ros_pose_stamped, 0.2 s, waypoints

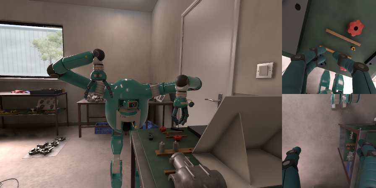R 369 -199 1083, 0 0 -100, 0 100 0, 126, tips 0 -75 146, 12 74 147, -12 74 147. L 499 258 942, -1 -1 -100, 33 -95 1, 15, tips 0 17 146, 12 -15 147, -12 -15 147. Base. Camera 1182 -95 1178, -98 18 -10, 18 98 2
right_pose: {position: {x: 0.3692, y: -0.1990, z: 1.0835}, orientation: {x: 0.000, y: -1.000, z: 0.000, w: 0.000}}
right_gripper: {position: 0.1261}
right_thumb: {thumb_x: 0.0000, thumb_y: -0.0749, thumb_z: 0.1456}
right_index: {index_x: 0.0115, index_y: 0.0736, index_z: 0.1467}
right_middle: {middle_x: -0.0115, middle_y: 0.0736, middle_z: 0.1467}
left_pose: {position: {x: 0.4988, y: 0.2579, z: 0.9425}, orientation: {x: 0.986, y: 0.165, z: -0.006, w: 0.006}}
left_gripper: {position: 0.0147}
left_thumb: {thumb_x: 0.0000, thumb_y: 0.0166, thumb_z: 0.1456}
left_index: {index_x: 0.0115, index_y: -0.0151, index_z: 0.1470}
left_middle: {middle_x: -0.0115, middle_y: -0.0152, middle_z: 0.1469}
base: {forward: 0.0000, left: 0.0000, turn_left: 0.000}

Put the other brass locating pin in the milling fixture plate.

left_pose: {position: {x: 0.5089, y: 0.2080, z: 0.9325}, orientation: {x: 0.997, y: 0.079, z: -0.007, w: 0.006}}
left_gripper: {position: 0.0149}
left_thumb: {thumb_x: 0.0000, thumb_y: 0.0164, thumb_z: 0.1458}
left_index: {index_x: 0.0115, index_y: -0.0147, index_z: 0.1471}
left_middle: {middle_x: -0.0115, middle_y: -0.0153, middle_z: 0.1470}
base: {forward: 0.0000, left: 0.0001, turn_left: 0.000}
